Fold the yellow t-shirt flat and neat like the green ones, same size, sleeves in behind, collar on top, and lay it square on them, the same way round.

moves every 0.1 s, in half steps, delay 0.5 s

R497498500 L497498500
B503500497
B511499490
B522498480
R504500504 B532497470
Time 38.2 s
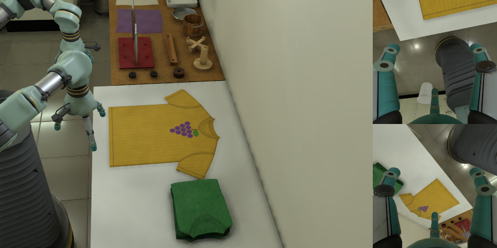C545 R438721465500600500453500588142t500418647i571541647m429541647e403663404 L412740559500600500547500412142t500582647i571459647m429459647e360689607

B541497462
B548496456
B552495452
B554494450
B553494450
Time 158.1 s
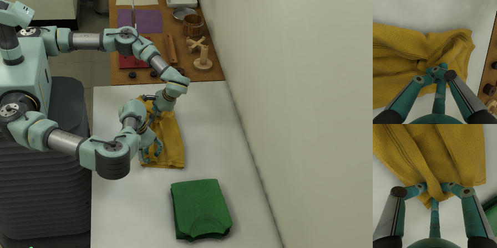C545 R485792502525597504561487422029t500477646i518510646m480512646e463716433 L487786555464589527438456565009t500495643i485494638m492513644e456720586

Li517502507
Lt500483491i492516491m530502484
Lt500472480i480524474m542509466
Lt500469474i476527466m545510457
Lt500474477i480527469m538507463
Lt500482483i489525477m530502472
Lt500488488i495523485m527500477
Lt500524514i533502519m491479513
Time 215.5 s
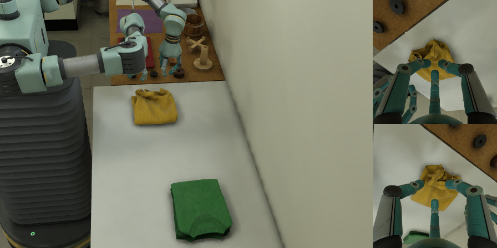C545 R467764586504600504599495515052t500466647i530517646m470517647e468693513 L497765595488599490598513515015t500515647i514492647m487492647e447678632

R505520482518500516500 L496526496506500503500t500494497i492505496m507504496e512540484
R503520486516500515500 L496526496506500503500t500499500i498501500m501501500e509532481
R500520489514500512500 L495528494e511526476
R499520493511500509500 L494528497503502503500t500499500e509528478
R497520497 L496526498t500501501i501499501m499499501
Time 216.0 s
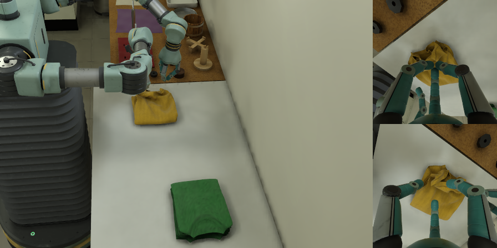C545 R469769581492598517599505516054t500465647i530518646m470517647e470703500 L496771594484599494598517515000t500508645i507496644m494496645e449684629

R494518503 L494526500
R491518505 L496528501
R491518508 L496528501
R491518508 L497528500
R491518508 L496524498
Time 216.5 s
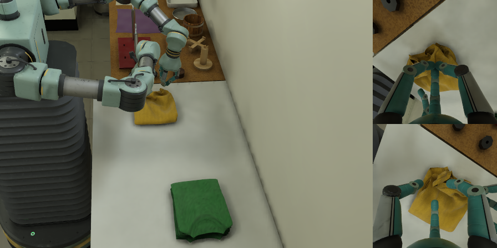C545 R470774579483594528598513517054t500465647i530518646m470517647e469710493 L495778593481598497597519515001t500509646i507496646m493496646e450689626

R493512504 L496516498
hold
hold
hold
hold
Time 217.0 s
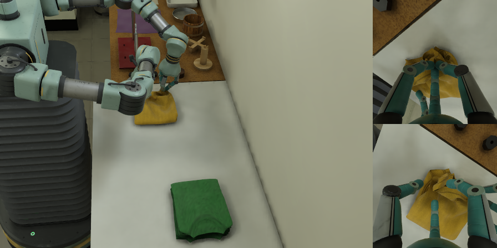C545 R468778581482594528598513517054t500465647i530518646m470517647e469714495 L495785593481598497597519514003t500510647i508495646m492496646e451694625

hold
L499496501
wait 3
R493496507e498510510 L496502498
R488496516 L496506498
R482496522 L494508500
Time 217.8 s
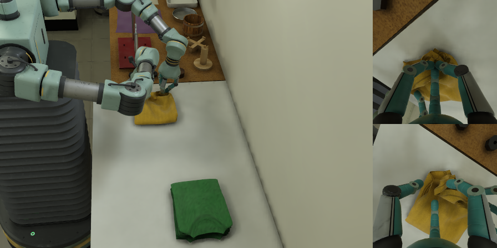C545 R468780581482594528598513517054t500465647i530518646m470517647e468714495 L495787593481598497597519514003t500510647i508495646m492496646e451695625

R481496523 L496506501
R481496523 L497506500
R482498522 L499504499
R484500521 L501502499
R484502521 L503500500
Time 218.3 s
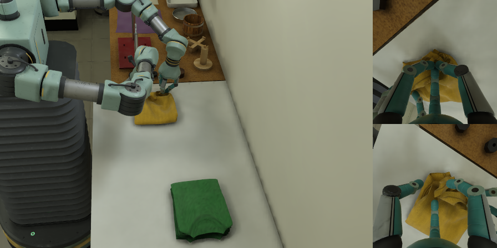C545 R466780583482594528598513517054t500465647i530518646m470517647e468715497 L495788593481598497597519515003t500510647i508495646m492496646e451696625

R482504519 L506500500
R482504519 L507500499
R482506519 L508498500
R484508518 L510496499
R485510516 L510496499
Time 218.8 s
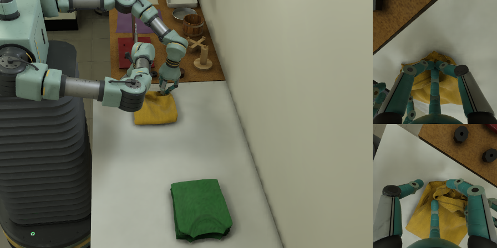C545 R463780588482594528598513517054t500465647i530518646m470517647e468716502 L495789593481598497597519514003t500510647i508495646m492496646e451697624

R488512514 L510498499
R490512509 L508498500
R490512509 L508498500
R490512507 L506500500
R490512507 L504500499
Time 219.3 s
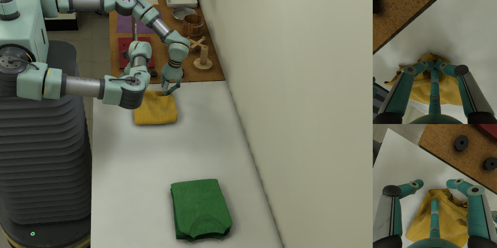C545 R460782593482594528598513517054t500465647i530518646m470517647e467717507 L498789594481598497597519515003t500510647i508495646m492496646e452699622

R493510504 L501500499
R494510503
R497508500 L499500499
R499508499
R499504499
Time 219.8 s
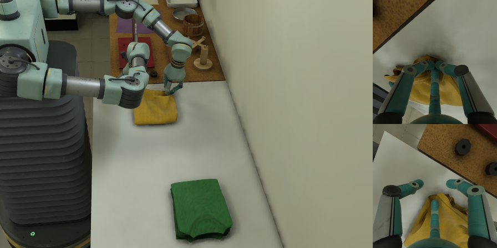C545 R458785595482594528598513517054t500465647i530518646m470517647e466720509 L501790594481598497597519515003t500510647i508495646m492496646e452701619

hold
hold
hold
R497486497499498499500 L494484500
R497474497496500496500 L494470500
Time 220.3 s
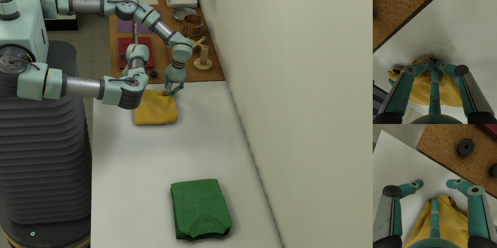C545 R457788596482594528598513517054t500465647i530518646m470517647e465721510 L501790594481598497597519514003t500510647i508495646m492496646e452702618

R499460499495500494500 L496456498500498497500
R497456497493500493500 L496450496
R500452494493500490500 L496446496500500497500
R500450492493500490500 L496444493500500497500
R503448489493502490500 L495444491502500496500
R506448486491502490500 L495444488
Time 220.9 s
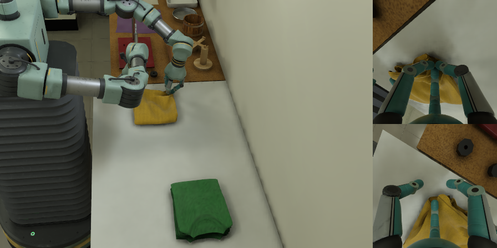C545 R457784596484595527598512517054t500465647i530518646m470517647e466718510 L501787594481598497597519515003t500510647i508495646m492496646e452698620

R506450483491500490500 L496448487
R509454481491500490500 L498450486500500497500
R511458479491500490500e503466494 L496456484
R512460478491502490500e501468499 L495460483502500496500
R512464478492502491500e503468494 L497466481e499486490
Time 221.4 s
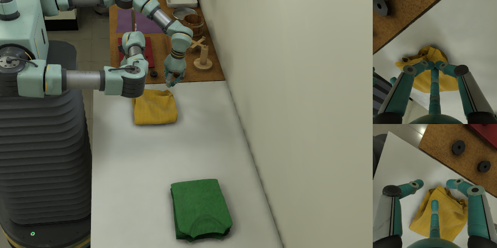C545 R459774594492597521599505516054t500465647i530518646m470517647e468707512 L501775592484599498598516515003t500510647i508495646m492496646e451689623

R512468478495500491500 L497470481500500497500e500492492
R511476476493500493500 L495478483500500497500
R509478481495500494500 L496480484
R506484486 L496484490
hold
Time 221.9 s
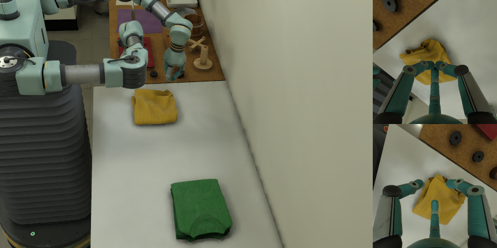C545 R462764589500599514599498515054t500465647i530518646m470517647e468698512 L501765589487599498598514515003t500510647i508495646m492496646e450681622

hold
hold
hold
hold
B500496500
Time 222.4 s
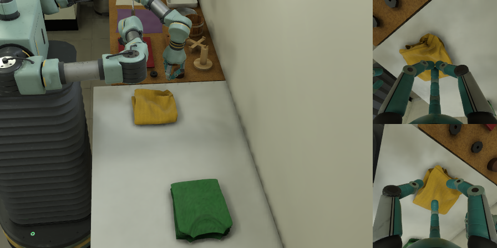C545 R464761586503599511599495515054t500465647i530518646m470517647e469693510 L501762586488599498598512515003t500510647i508495646m492496646e450680622

B500485500
B500469500
R500496489501500499500 B500455500
B500446500
B500444500
B500448500
L497498511 B500458500
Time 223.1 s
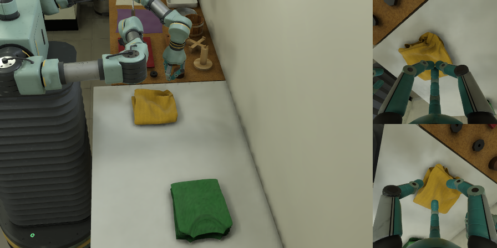C545 R465761582503599510599495516054t500465647i530518646m470517647e470693504 L501762583488599497598512515003t500510647i508495646m492496646e451680616

B500473500
hold
hold
hold
R497498500
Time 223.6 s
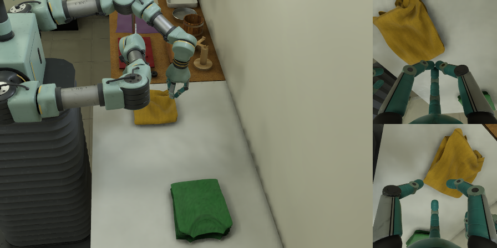C545 R469761553504599512599494515054t500465647i530518646m470517647e473693479 L506762553488599499598512515003t500510647i508495646m492496646e455680590

hold
hold
hold
hold
hold
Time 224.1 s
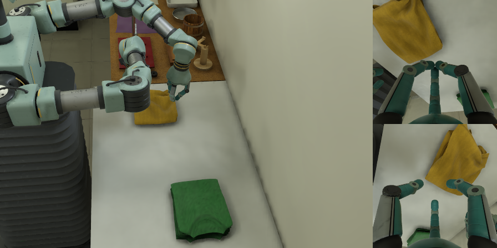C545 R469761553504599511599494516054t500465647i530518646m470517647e474693476 L506762554488599498598512515003t500510647i508495646m492496646e455680588

hold
hold
hold
Rt500505500i496498500m504498500 Lt500506500i505497500m494497500
R497498497 L497498500503500500500t500514500i513493500m487493500
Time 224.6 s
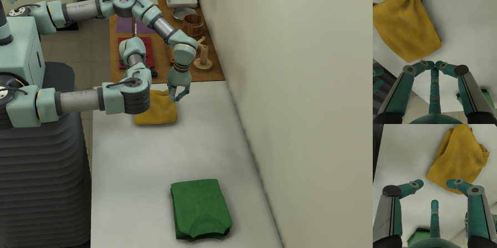C545 R469761552504599511599494515054t500465647i530518646m470517647e474693476 L506762552488599498598512515003t500510647i508495646m492496646e455680587

R496498496501500499500i496498500m504498500 L497498500506500500500t500518500i517490500m483490500
R496498493503500497500t500504499i495497499m505497499 L497496500507500499500
R495498491504500499500t500501500i499499500m501499500 L499498499510500499500
R496500490504500499500 L500500500510500499500
R495508491504500499500 L500508500511500498500t500501500
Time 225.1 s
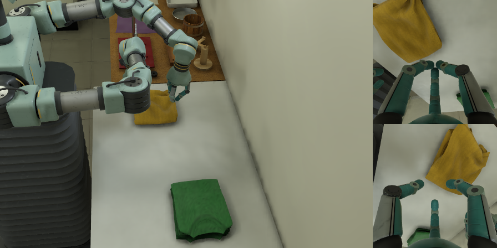C545 R469761552504599511599494515048t500469647i528516646m472516647e474693476 L506762552488599498598512515014t500516647i512493646m488493646e455680587

R495518491504500499500 L499516501511502498500
R496530493504500499500 L499528501513502499500
R496538493503500497500 L499536501511500500500
R496546493503500497500 L497544500508500500500
R496550493 L497546500507500499500e509550486
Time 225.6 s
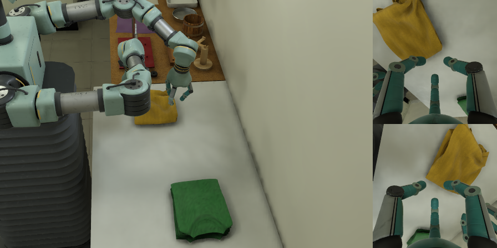C545 R469762550505599514599493515042t500471647i525515646m475514646e474694473 L507763553488599505598511516043t500529647i526485646m475485647e456679584

R497552497 L497550500e507554490
R497554497 L497550500e507554490
R497552500 L497550500
R497548500 L497546500
R497544500 L497540500
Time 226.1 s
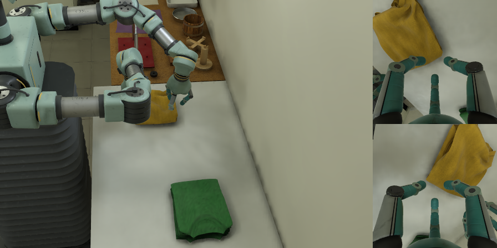C545 R468771549506598516598491515043t500471647i525515646m474514646e475701471 L507771554488598513598509516043t500529647i526485646m474485647e458685580

R499538499 L497534500
R499528499 L497526500
R499518499 L497516500
hold
L496500498
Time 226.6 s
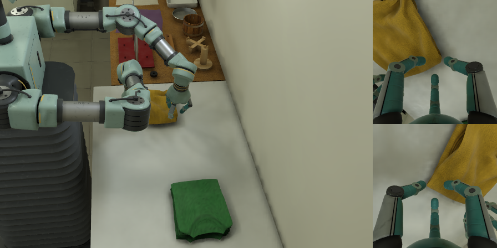C545 R468783549506598516598491515043t500471647i525515646m474514646e474709472 L507783554489598514598509516043t500529647i526485646m474485647e458694579

hold
hold
hold
R497506497 L496506498
R499512496 L497512497
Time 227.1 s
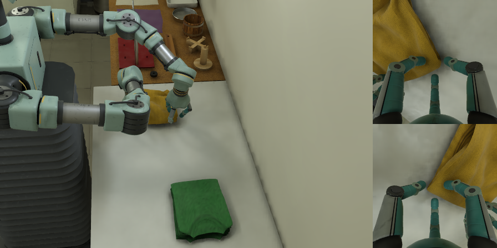C545 R468787549506598516598491515043t500471647i525515646m474514646e473712472 L507787553489598514598509516043t500529647i526485646m474485647e459697578

R497518494 L499518496
R500516494 L500514494
R499514493 L497512494
R500510494 L497510494
R499508496 L497508497
R499506496 L497506497
R497504497 Li499501500
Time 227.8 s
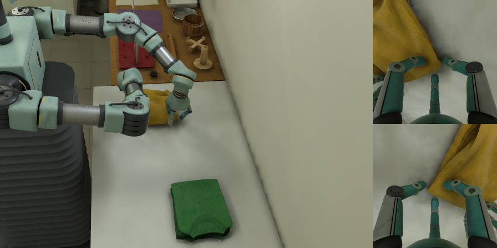C545 R468790548506598517598491515043t500471647i526515646m474514646e473714471 L507790553489598514598509516043t500529647i526485646m474485647e459700576

R499502499i499500500 L497502500
L497500500
hold
hold
Rt500504500i496498500m504498500 L496498501t500495500i496502500m503502500
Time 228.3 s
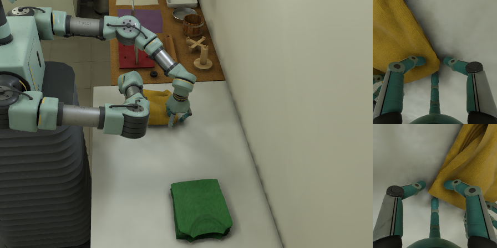C545 R469792547506598517598491515043t500471647i526515646m474514646e473715470 L507792552489598514598509516044t500529647i526485646m474485647e459702575

R499500501t500505500 Lm504502500
R500500503t500505500i496498500m504498500 L494500503t500494500i496502500m504502500
R501500504t500505500i495498500m504498500 L493500501t500494500i496502500m504502500
Rt500505500m504498500 L491500502t500494500i496503500m504503500
R500500503t500505500i495498500m504498500 Lt500494500i496502500m504503500
R500500503t500505500i495498500m504498500 L494500503t500494500i495502500m504503500
R503500503500500500500t500505500i495498500m504498500 L494500503t500494500i495502500m504502500
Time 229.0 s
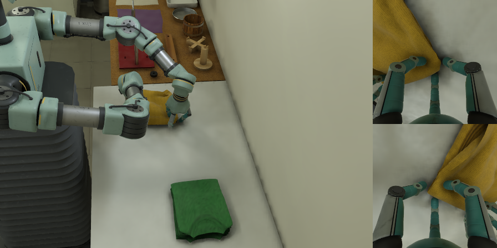C545 R469793547506598517598491515037t500475647i524514647m477513647e473715471 L507792552489598514598509516037t500525647i524486647m477487647e459702575

R503502503t500505500i495497500m505497500 L494500503t500494500i495502500m505502500
Rt500505500i495497500m505497500 L493502501t500494500i495503500m505502500
R501502501t500505500i494498500m505497500 L493502501t500493499i494503499m505503499
R501502501t500505500i498500500m506497500 L491502502t500493499i498501499m505503499
Rt500506500m507497499 Lt500493499m505503499
